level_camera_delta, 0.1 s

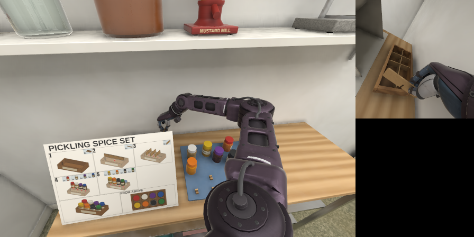R -68 471 499, -2 100 -6, -94 0 33, 0, tips 12 33 104, 20 44 105, 5 45 105, -8 35 47, -18 35 43. Base. Head -50 38. Camera 604, 0 62 78, 100 0 0

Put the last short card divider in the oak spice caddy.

R463502501499481501500t502513495i498494498m499495497r500500500l500500500 B500500500
